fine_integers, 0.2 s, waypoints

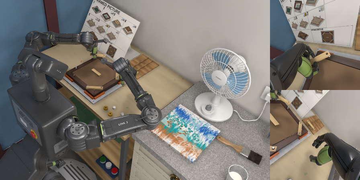R 492 -39 116, 0 0 -100, 94 34 0, 33, tips 15 23 124, 23 71 125, 6 71 125, -10 40 66, -21 39 60. L 548 276 74, 8 -9 -99, -70 -71 1, 7, tips 17 -31 106, 18 -61 108, 6 -45 62, -10 -43 56, -22 -41 51. Base. Camera -358 -825 1191, 55 46 -70, 70 -71 8
49215,-3857,11633,18028,25724,30,3346,1460,2265,12398,2314,7118,12502,637,7106,12489,-971,4031,6568,-2102,3880,5959,54795,27646,7428,28557,-11748,1619,687,1693,-3147,10644,1788,-6125,10807,624,-4544,6246,-1006,-4297,5576,-2184,-4141,5089,0,0,0

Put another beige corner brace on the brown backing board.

49188,-3845,11648,18022,25718,39,3371,1477,2184,12403,2313,7204,12507,633,7191,12492,-973,4030,6529,-2157,3868,5962,55022,27753,7152,28557,-11661,1711,0,1707,-3624,10362,1906,-5402,10407,628,-4467,6324,-1018,-4325,5555,-2112,-4052,5158,2,4,5
